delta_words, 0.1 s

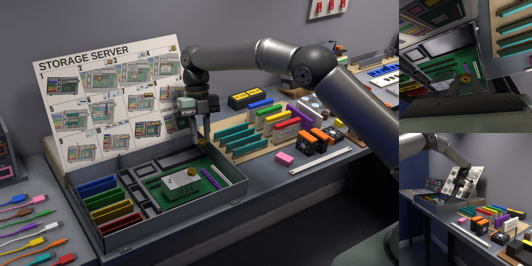R 36 726 1008, 12 91 -39, 95 0 30, 24. Camera 825, 2 57 82, 100 -4 0

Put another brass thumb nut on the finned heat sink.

R left 13 near 25 ccw 18 close 24
